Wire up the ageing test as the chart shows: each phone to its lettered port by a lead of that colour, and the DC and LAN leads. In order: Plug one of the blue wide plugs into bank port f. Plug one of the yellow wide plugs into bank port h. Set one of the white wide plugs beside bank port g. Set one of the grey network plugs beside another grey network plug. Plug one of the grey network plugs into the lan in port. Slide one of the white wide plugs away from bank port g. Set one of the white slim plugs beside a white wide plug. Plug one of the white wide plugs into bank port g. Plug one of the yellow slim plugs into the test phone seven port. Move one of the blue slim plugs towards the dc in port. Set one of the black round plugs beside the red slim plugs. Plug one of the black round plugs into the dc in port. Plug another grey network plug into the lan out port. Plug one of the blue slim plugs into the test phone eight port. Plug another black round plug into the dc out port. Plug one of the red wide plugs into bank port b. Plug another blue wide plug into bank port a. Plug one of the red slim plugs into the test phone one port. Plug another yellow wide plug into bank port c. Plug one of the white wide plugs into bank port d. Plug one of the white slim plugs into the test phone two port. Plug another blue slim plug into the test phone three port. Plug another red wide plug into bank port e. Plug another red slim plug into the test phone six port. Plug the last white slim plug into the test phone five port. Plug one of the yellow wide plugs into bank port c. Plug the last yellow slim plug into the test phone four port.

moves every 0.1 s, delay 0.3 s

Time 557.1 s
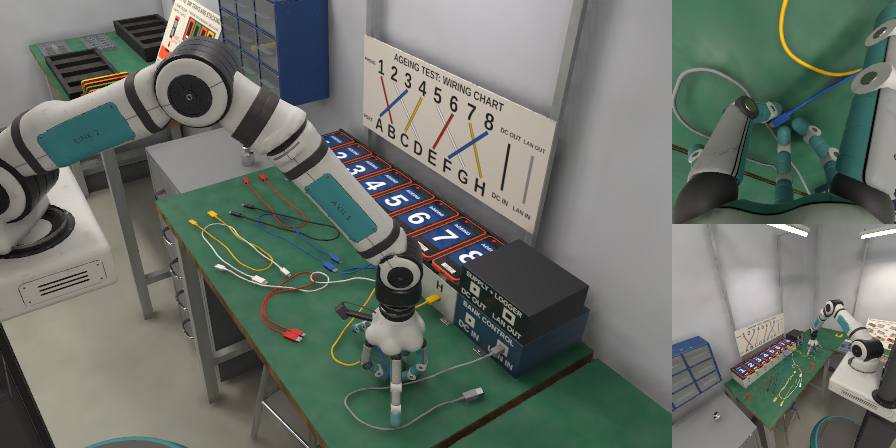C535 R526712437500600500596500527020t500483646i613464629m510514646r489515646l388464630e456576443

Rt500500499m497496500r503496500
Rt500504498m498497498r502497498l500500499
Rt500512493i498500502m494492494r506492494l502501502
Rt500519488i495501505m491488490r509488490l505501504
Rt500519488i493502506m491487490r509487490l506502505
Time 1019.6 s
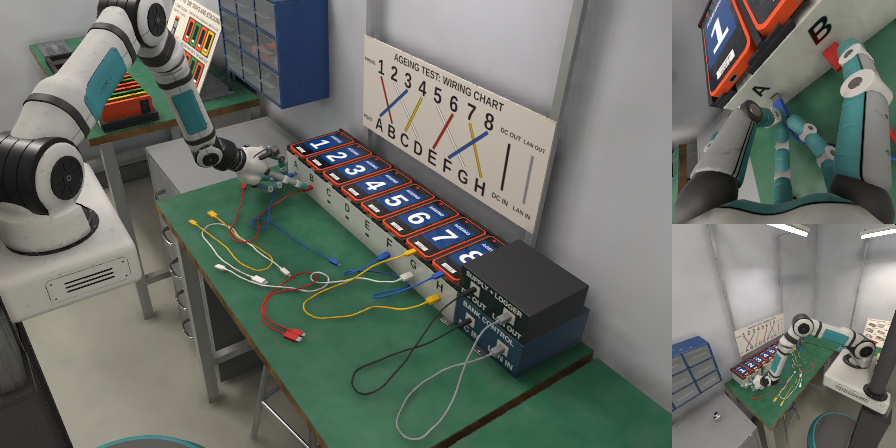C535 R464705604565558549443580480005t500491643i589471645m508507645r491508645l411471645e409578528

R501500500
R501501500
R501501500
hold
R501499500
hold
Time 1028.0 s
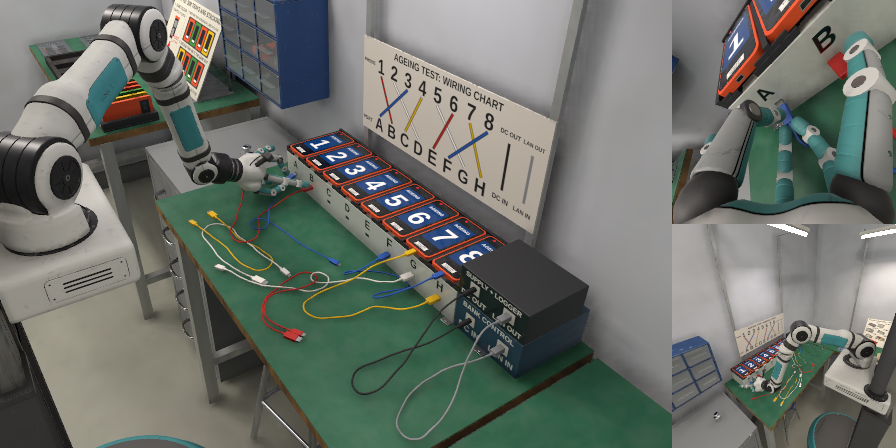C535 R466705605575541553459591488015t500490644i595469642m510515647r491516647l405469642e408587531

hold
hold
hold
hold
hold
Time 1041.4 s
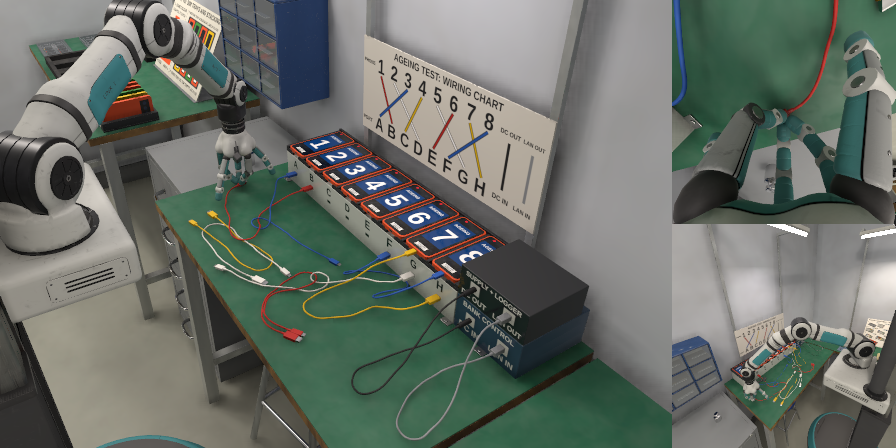C535 R435709607500600500432500573002t500492644i595469642m506507645r494508645l409470644e411584529

R500504499
R505505501501498500500t500511492i499500501m492492493r507491493l500500501
R507504502t500509495m494494495r505493495
hold
R502501499t500510493m493493494r506492494
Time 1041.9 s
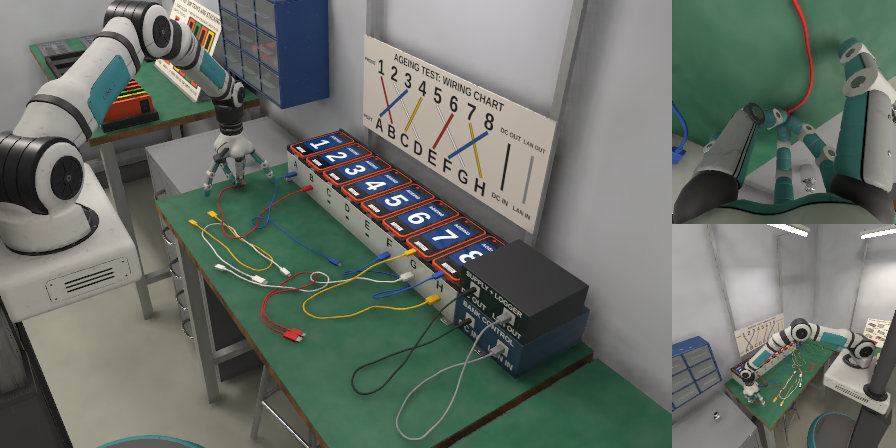C535 R433710607500600500463500593002t500492644i590471645m507507645r494508645l411471645e410585530

Rt500512492m492491493r507490493
Rt500514490m491490491r508489491
R501501499
hold
Rt500511492i503499499m492492493r507491493l498499498
Rt500502497i512496493m497498497r502498497l489496493
Rt500492501i517495489m503506501r496505501l482494489
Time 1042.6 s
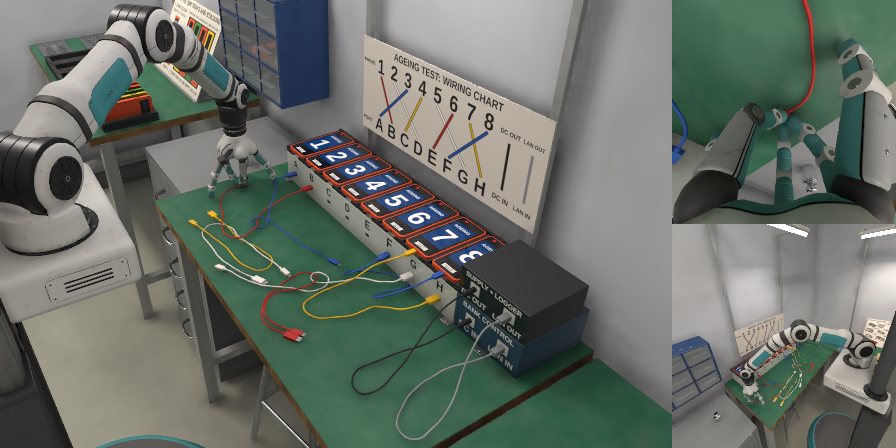C535 R435711608500600500461500592002t500492644i589471645m507507645r494508645l411471646e411586530

Rt500488503i515495490m505509502r494508502l483495489
Rt500487504i512496491l488496491
Rt500488504i509497493l492497493
hold
Rt500498501
R499497499t500499500m501502500r499502500
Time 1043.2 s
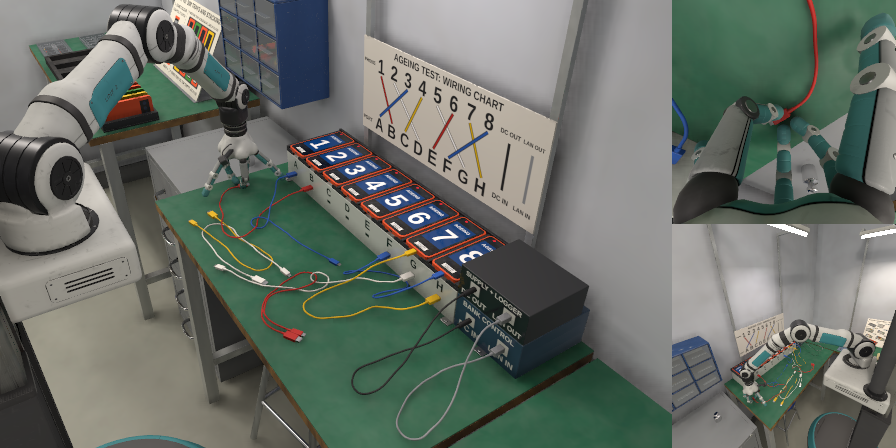C535 R436712608500600500461500592019t500482646i607465634m511514646r490514646l393465634e411587530

R499493498
R498487498t500498500m502503500r498503500
R498480498500499499500t500499500
R498480497501494497500t500499500m502502500r498503500
R499484497503488495500t500499500
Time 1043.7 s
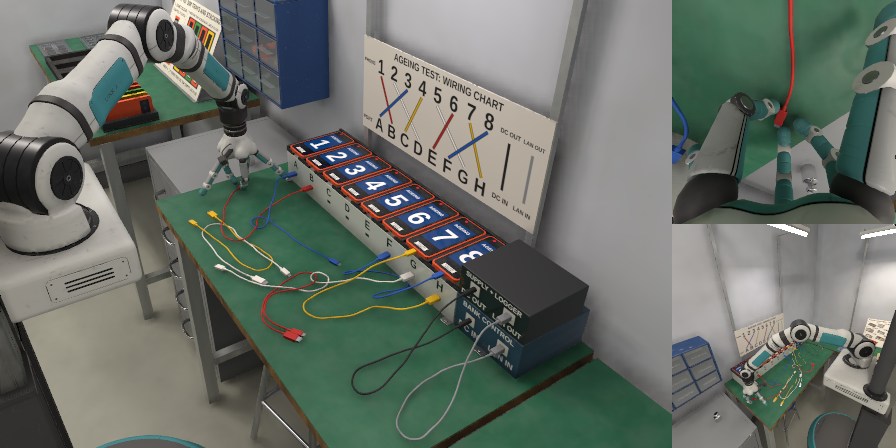C535 R436711608500600500461500592027t500477647i613463629m512517646r488517647l388463629e411586530

R500492496504481492500r499501500
R501497496505475489500
R501499497505471487500
R501499497504470486500
R500500497502471485500
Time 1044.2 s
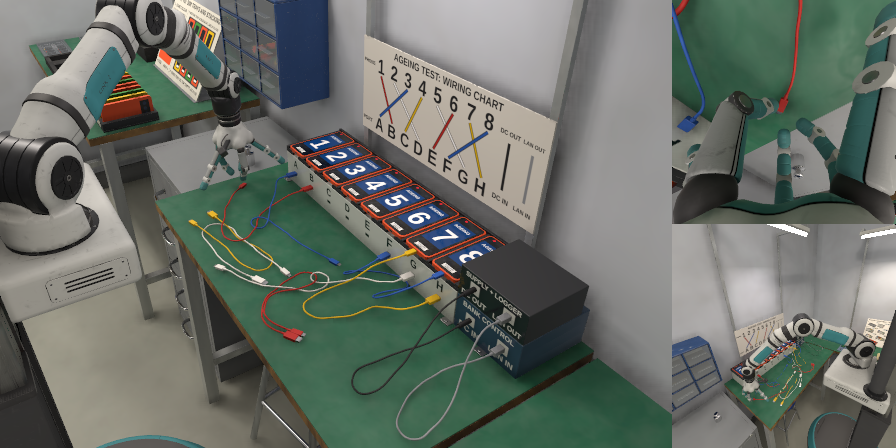C535 R435703607507600505446500584033t500476647i613463629m515519646r486520647l388463629e408577527

R500499497501471485500
R499499498499471485500
R499499498498472484500
R498499498497472484500
R497499498496472484500
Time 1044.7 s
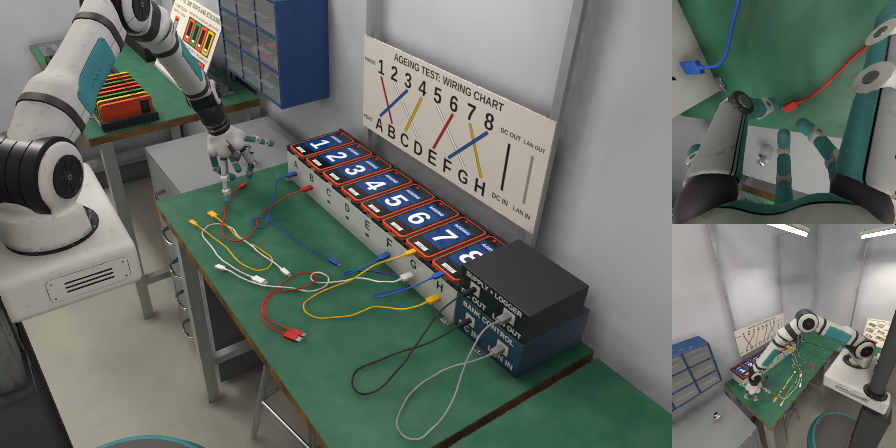C535 R436704606526595519411515544033t500475647i613463629m515519646r485520647l388463629e404571525

R497499498495472483500
R497499498494472482500
R496499498494473482500
R495499498494475482500
R496499498495479484500
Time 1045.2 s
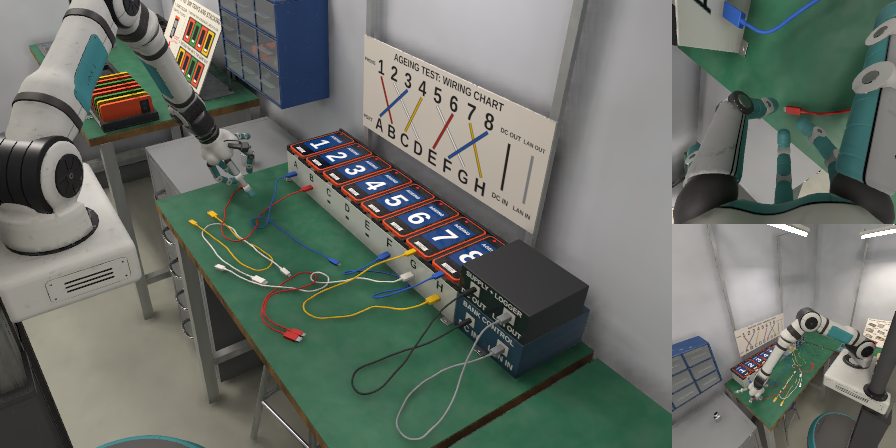C535 R436703606539587531410543492033t500475647i613463629m515519646r485520647l388463629e400569525

R497499499496485488500
R498499499497491493500
hold
R500499498
hold
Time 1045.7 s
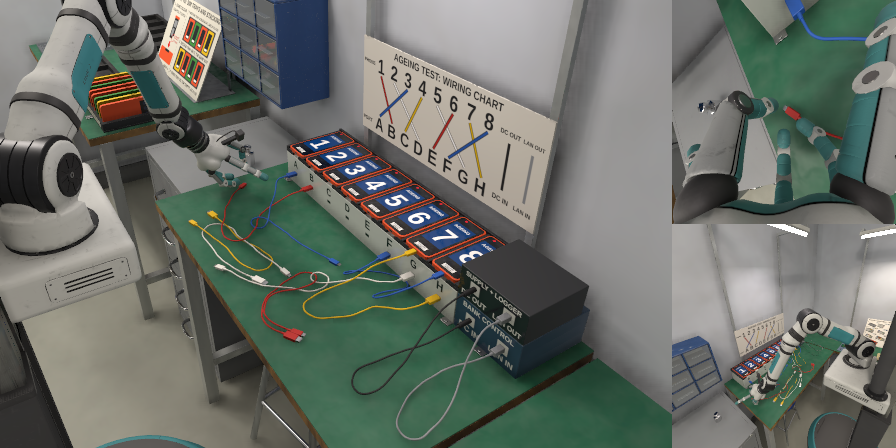C535 R434703606549577540438563454033t500475647i613463629m515519646r485520647l388463629e396569526

hold
hold
R501501498501494500500
R503502498501487500500
R504503497500484500500
R503503498500482500500
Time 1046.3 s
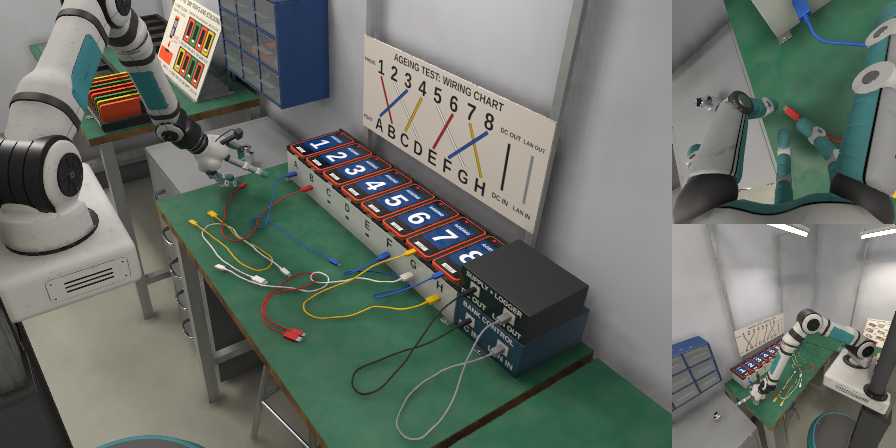C535 R434703606549577541441564451033t500475647i613463629m515519646r485520647l388463629e396569526

R503503498500482500500
R503503497500483500500
R502506497501487500500
R501509498501493500500t500502500m499500500r501499500
R500508499500497500500t500502499
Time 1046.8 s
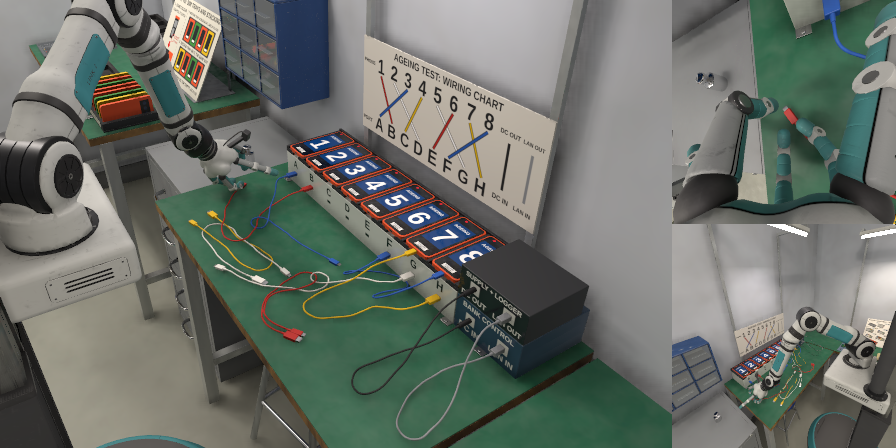C535 R435706606536577553458564436033t500475647i613463629m515519646r485520647l388463629e402568524

R499504499t500505498i498501501m497497499r503497499l503501503
R499502498t500502500i500500499m499499500r501498500l499500500
Rt500499500i501500499r501500500
R500501498t500502499i500500501m499499499r502498499l500501500
R500502498t500505498i497501503m498498499r503497499l504501504
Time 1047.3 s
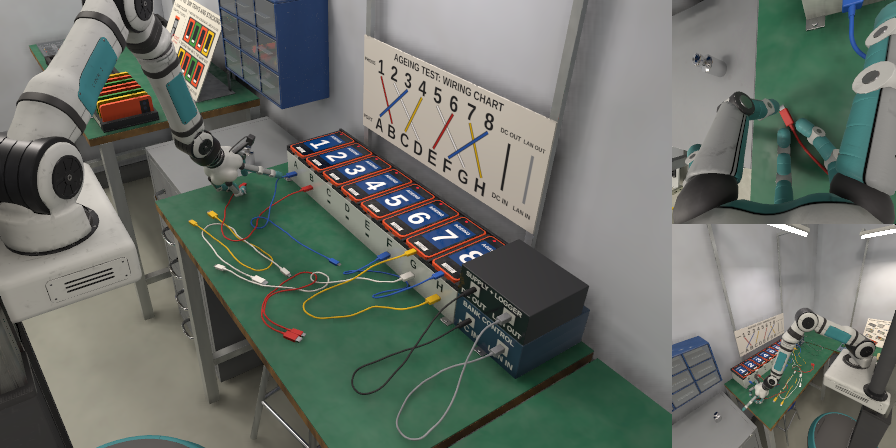C535 R436709606529577557466564431029t500478646i612464630m514519646r487518646l388463630e406571524

R499502497t500506497i494502505m497497498r503496498l506502505
R499501497t500503499i494502505m498499500r501499499l507502505
R499501497t500502499i494502505m498499500r501499499l506502505
R499501497t500500501i494502505m500501500l506502504
R499502497t500501500i494502504m499500500l506502504
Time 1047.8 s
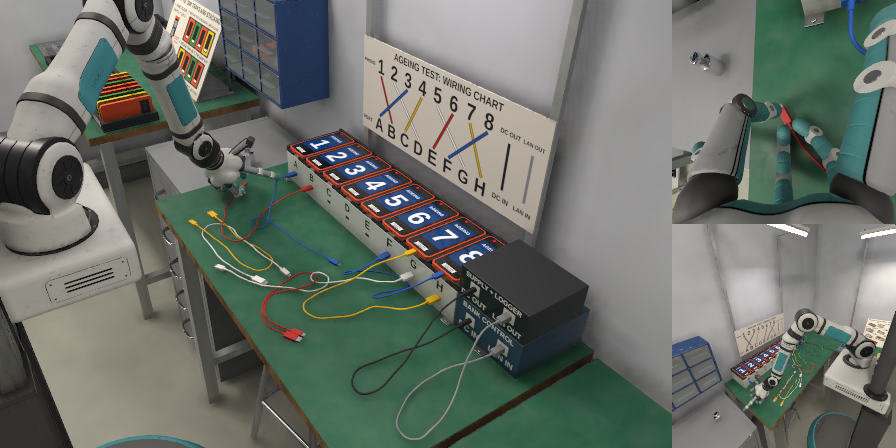C535 R435711605529577557466564431019t500483644i609465632m511514644r490514645l392465634e406571525

R499502497i494502504m500501501r500501501
R499502497t500502499i493502504m499501501r501501501l505502503
R499502497i493502504r501501501l505502503
R499502497t500501500i493502504m500503501
Rt500501500i494502503m499502501l504501502
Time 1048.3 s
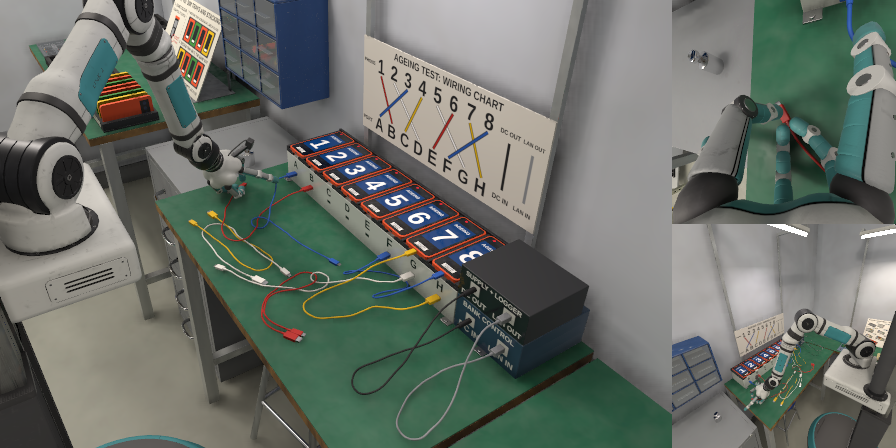C535 R435711605529577558466564431014t500485644i600468639m510511643r490511643l401468640e406572525

Rt500501500i495502502r501502501
Rt500502500r501502501l503501501
Rm499502501r501502501l503501501
Rr502501501
Rt500501500m498502501
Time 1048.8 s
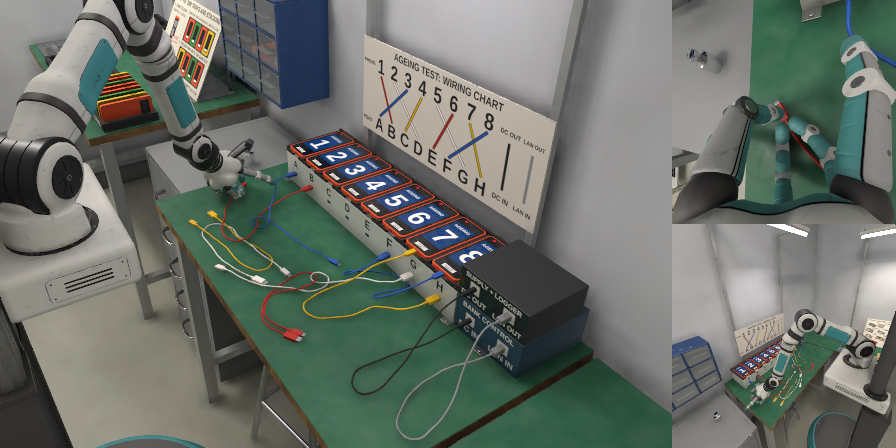C535 R435712604529577558466564431010t500486643i591471644m509509643r491509643l407470644e406572525

Rm498502501
Rt500501500m498501501l501500500
Rt500502500r501501501
Rr501501500
Rt500502499r502501500
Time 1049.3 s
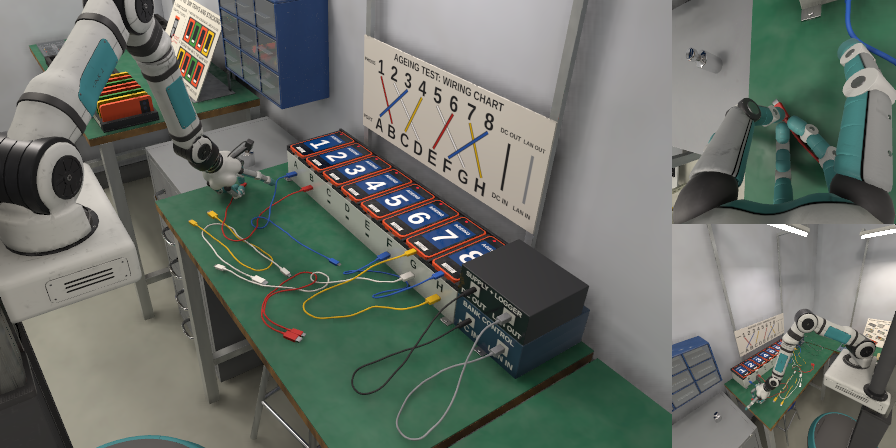C535 R435712604529577557466564431007t500488643i589471645m509508643r492508643l410471645e406572525

Rm498501500r502500500
hold
hold
Rr502501500
hold
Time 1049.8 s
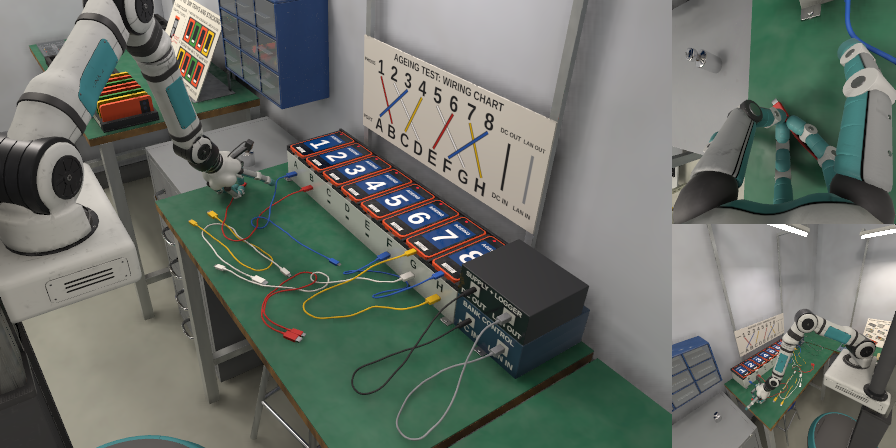C535 R435712604529577557466564431004t500491643i589471645m508507643r493507643l411471645e406572525

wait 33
R500499499
R500496499
R500493499
R500490499
R500488499
R500487499m498500500
R500489499
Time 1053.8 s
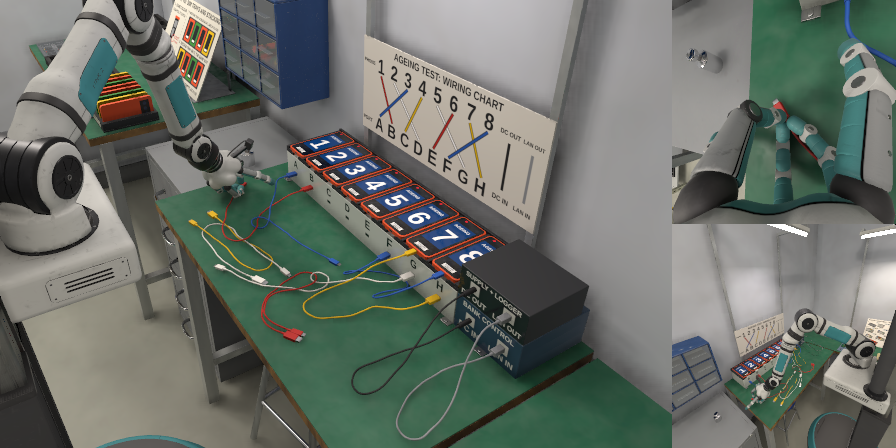C535 R435711604529577557466564431004t500491642i589471645m508508643r493508644l411471645e406571525

hold
hold
hold
hold
hold
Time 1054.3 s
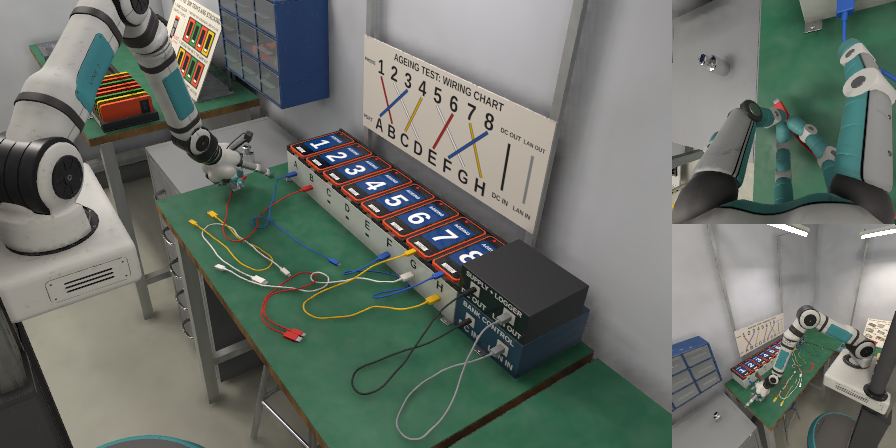C535 R435706604529577557466564431005t500491642i589471645m508508644r493508644l411471645e405567523

hold
hold
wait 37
R500495498500502500500
R502490497500506500500
R504483496501510500500
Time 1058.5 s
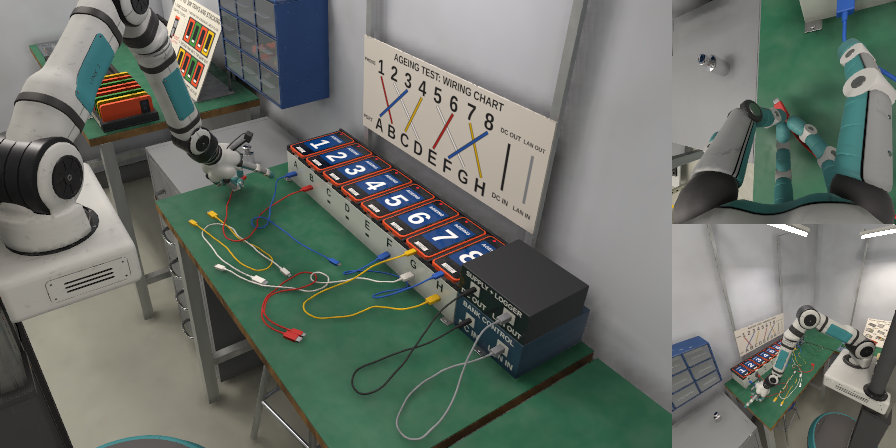C535 R435706604529577557466564431005t500491642i589471645m508508644r493508644l411471645e405567523

R506478496501514500500
R511478495500515499500
R516480495500515499500
R522483495501514499500
R525484495501514499500
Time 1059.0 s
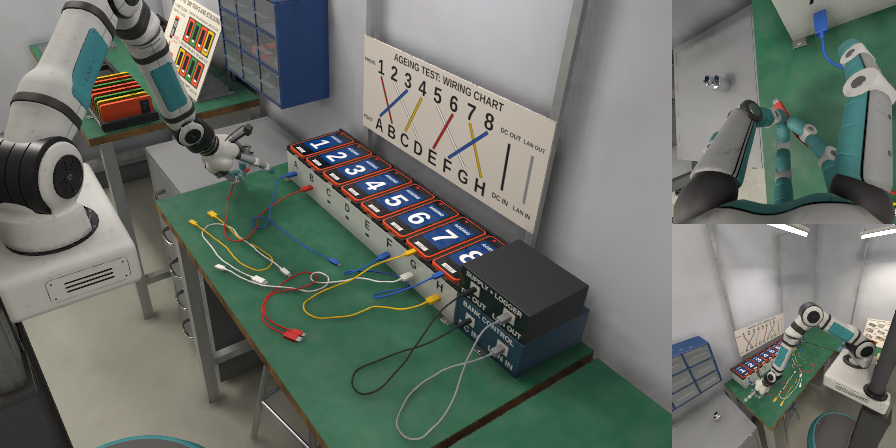C535 R437699603538576553455565439004t500491642i589471645m508508644r493508644l411471645e403563520

R526486495501513499500
R525487497501512499500
R523489499501511499500
R520492501500508499500
R517495503500505499500
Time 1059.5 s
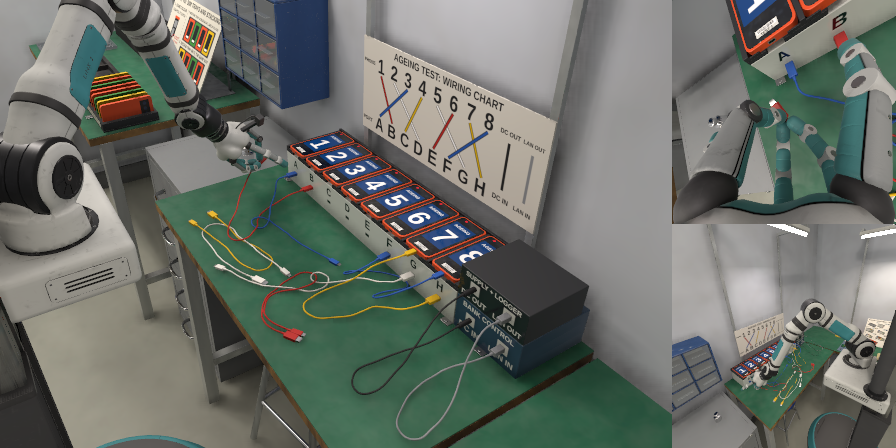C535 R450691601551575542442566453004t500491642i589471645m508508644r493508644l411471645e403560518

R514496505501504499500
R513497505501504499500
R512497505501503499500
R510498503500502499500
R506498502
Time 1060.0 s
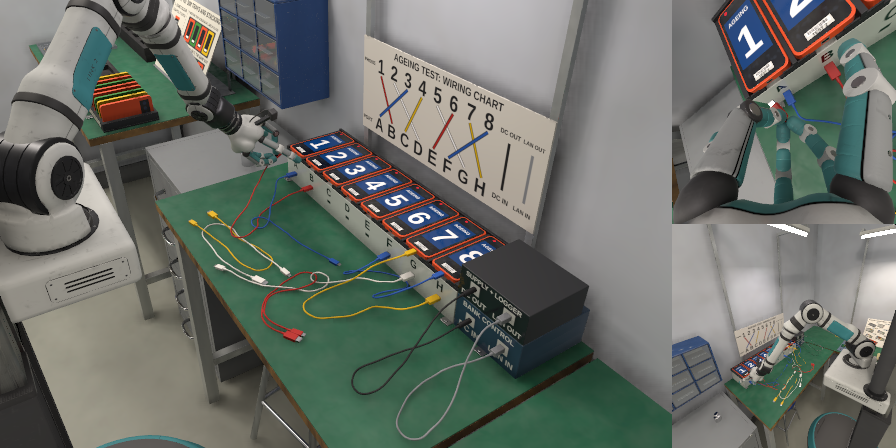C535 R460688603557574536437567461004t500491642i589471645m508508644r493508644l411471645e406561518

hold
R500498499
hold
hold
R500499499
hold
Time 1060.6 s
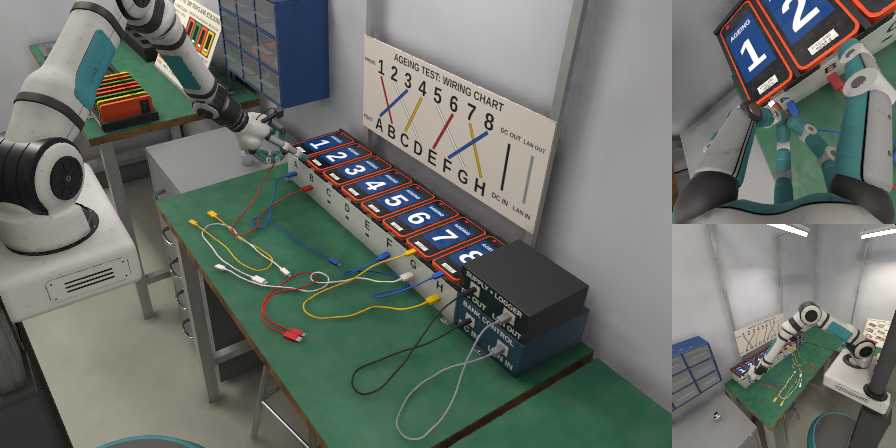C535 R464687604558573535437568462004t500491642i589471645m508508644r493508644l411471645e408563519

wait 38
R501499499501501500500
R501500499500503500500
R502501500500504500500
R502501500500504501500
R502502500500504501500
R503501500500504500500
R502501500500504500500
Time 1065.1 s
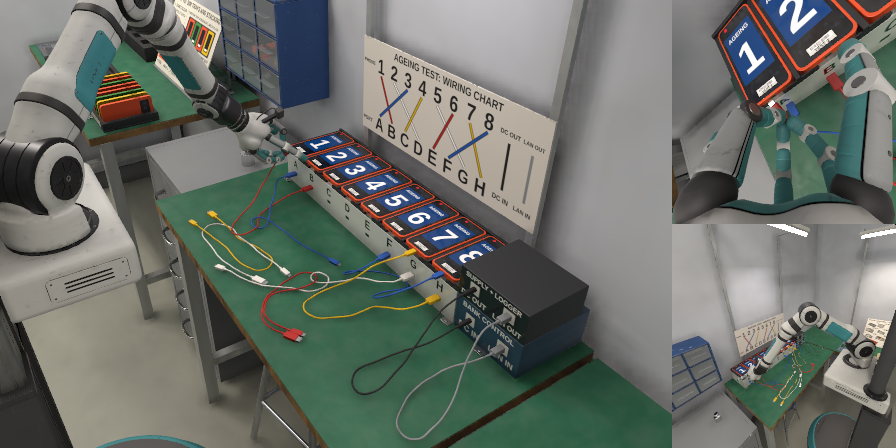C535 R465688605560573533436568465004t500491642i589471645m508508644r493508644l411471645e408565520

R501500500
R501499499500501500500
hold
R500499498
hold
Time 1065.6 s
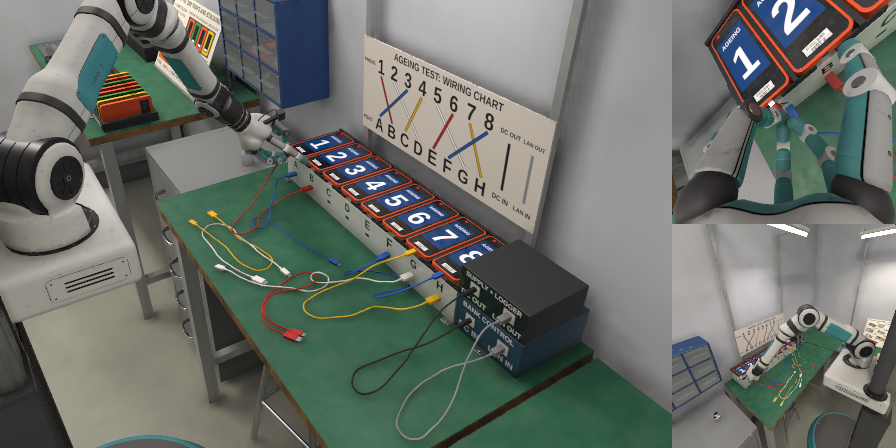C535 R466689605561574529433567469004t500491642i589471645m508508644r493508644l411471645e408567521

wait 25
R500500499
R500501500
R500501500
R500501500
R500501500
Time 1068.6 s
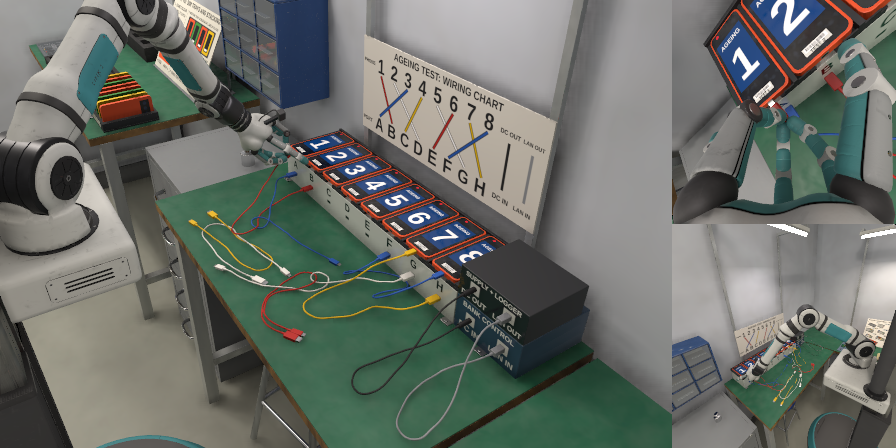C535 R467689605561574528433567469004t500491642i589471645m508508644r493508644l411471645e408567522

R500501500
R500501500
R500501500
hold
R500500499
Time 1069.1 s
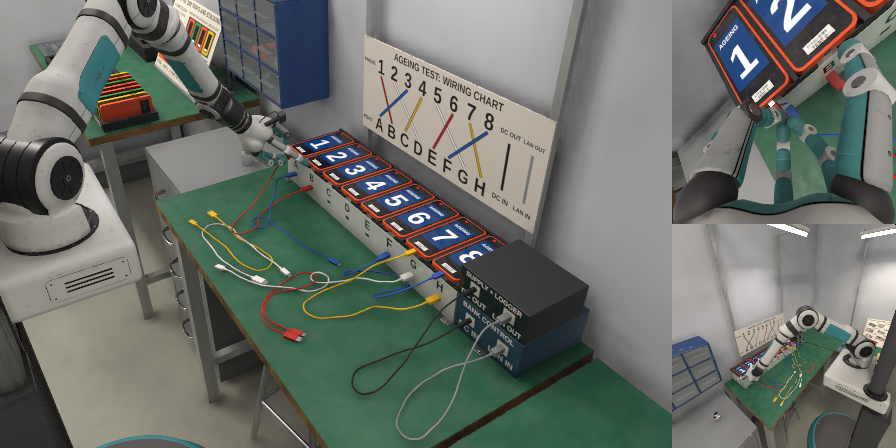C535 R467691606561574528433567469004t500491642i589471645m508508644r493508644l411471645e408568522

R500500499
R501500499
hold
hold
hold
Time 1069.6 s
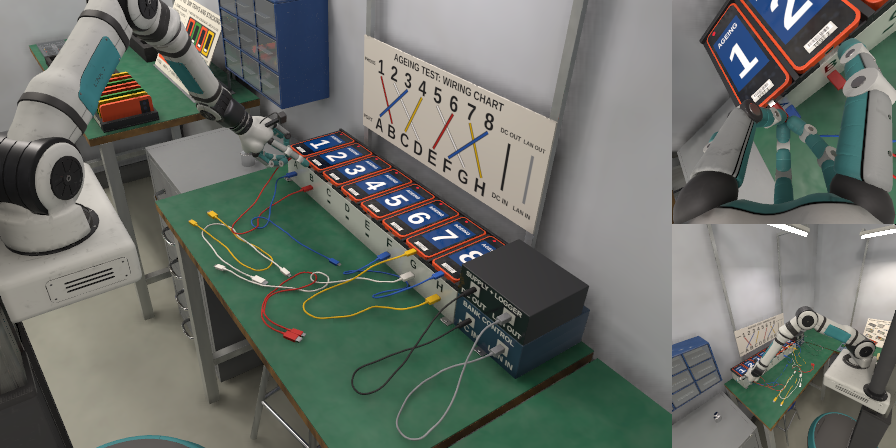C535 R467692606561574528433567469005t500491642i589471645m508508644r493508644l411471645e408569523

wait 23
R500497499
R500496499501498499500
R500495499501497498500
R500494499502497497500
R500494499502497496500
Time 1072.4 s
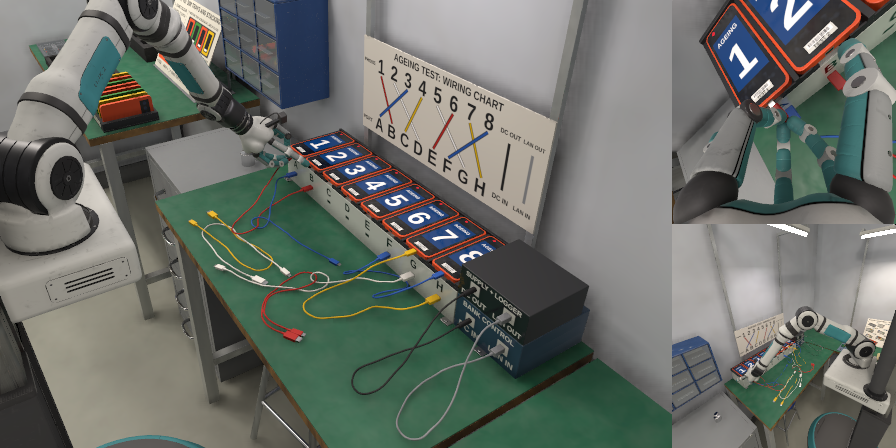C535 R467692606561574528433567469005t500491642i589471645m508508644r493509644l411471645e408569523

R500495498503497495500
R500495499503497495500
R500495499503497495500
hold
hold
